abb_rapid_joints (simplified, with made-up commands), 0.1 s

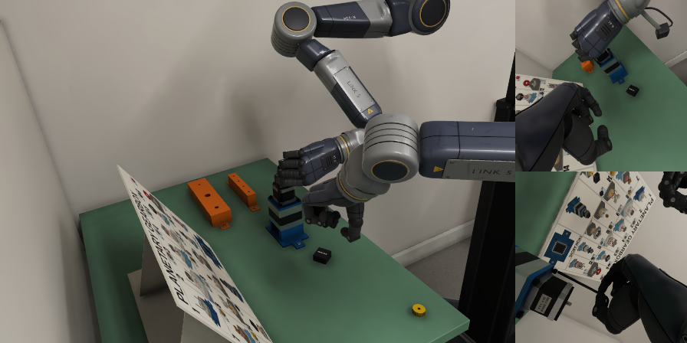R joints 12 85 -140 107 3 -104 58, 506 -158 184, 63 -75 -20, 76 65 0, 0, tips 18 39 106, 19 53 108, 6 44 66, -10 42 59, -22 41 53. L joints 37 74 -87 79 101 -64 -50, 509 72 171, 0 0 -100, -9 100 0, 7, tips 17 -32 106, 18 -63 108, 7 -43 74, -10 -40 66, -21 -39 59. Torso joints 637. Base. Camera 845 538 607, -35 -81 -47, -90 44 -9
T_ROB_R: MoveAbsJ [11.8,85.2,-139.7,106.9,3.1,-103.6,57.9], v10, fine, tool0;
T_ROB_R: g_MoveTo 0.0;
T_ROB_R: Set_thumb [17.6,38.7,106.3];
T_ROB_R: Set_index [18.9,53.0,107.9];
T_ROB_R: Set_middle [6.2,44.2,65.9];
T_ROB_R: Set_ring [-10.3,41.7,58.6];
T_ROB_R: Set_little [-21.6,41.0,53.1];
T_ROB_L: MoveAbsJ [37.1,74.3,-87.1,79.0,101.4,-63.6,-49.7], v10, fine, tool0;
T_ROB_L: g_MoveTo 6.5;
T_ROB_L: Set_thumb [17.1,-31.6,106.2];
T_ROB_L: Set_index [18.1,-63.1,108.2];
T_ROB_L: Set_middle [6.6,-43.1,74.3];
T_ROB_L: Set_ring [-9.5,-40.4,65.7];
T_ROB_L: Set_little [-21.4,-38.7,59.2];
Set_torso [636.6];
Set_base [0.0,0.0,0.0];

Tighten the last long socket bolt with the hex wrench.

T_ROB_R: MoveAbsJ [12.9,84.3,-138.8,107.3,1.6,-104.2,56.5], v50, fine, tool0;
T_ROB_R: Set_thumb [18.2,40.4,104.9];
T_ROB_R: Set_index [19.4,49.4,105.8];
T_ROB_R: Set_middle [6.2,44.2,65.8];
T_ROB_R: Set_ring [-10.5,42.0,58.4];
T_ROB_R: Set_little [-21.1,41.0,53.0];
T_ROB_L: MoveAbsJ [37.1,74.4,-87.0,79.1,101.5,-63.7,-49.6], v20, fine, tool0;
T_ROB_L: g_MoveTo 6.7;
T_ROB_L: Set_index [18.1,-62.5,108.2];
T_ROB_L: Set_middle [6.6,-43.2,74.4];
T_ROB_L: Set_ring [-9.5,-40.4,65.8];
T_ROB_L: Set_little [-21.0,-38.8,58.3];
Set_torso [635.6];
Set_base [-0.1,0.0,0.0];
